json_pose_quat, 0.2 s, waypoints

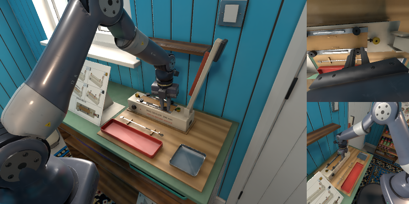R 469 -332 104, 0 0 -100, -34 -94 0, 18. Base. Camera -168 -311 600, 81 4 -59, 1 -100 -6
{"arm": {"position": [0.469, -0.332, 0.104], "rotation": [0.001, 0.985, -0.174, 0.002], "gripper": 0.018}, "base": [0.000, 0.000, 0.000]}

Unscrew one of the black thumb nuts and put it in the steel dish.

{"arm": {"rotation": [0.000, 0.997, 0.080, 0.002], "gripper": 0.016}}
